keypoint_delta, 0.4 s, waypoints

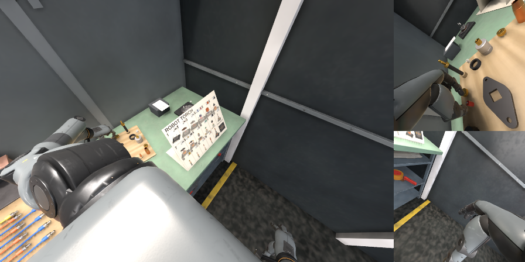R 308 713 -16, 0 100 1, 64 -1 77, 96, tips 17 -13 122, 29 106 123, 6 107 125, -18 107 121. L -563 691 495, -17 96 20, -57 7 -82, 11, tips 17 -27 124, 25 -65 125, 6 -44 75, -13 -40 67. Base. Head 40 52. Camera 1547, 0 78 62, 100 0 0

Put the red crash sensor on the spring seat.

R500500500t500500500i500500500m500500500r500500500 L499523498497500497502500504t500500500i500500500m500500501r500500501 B500500500
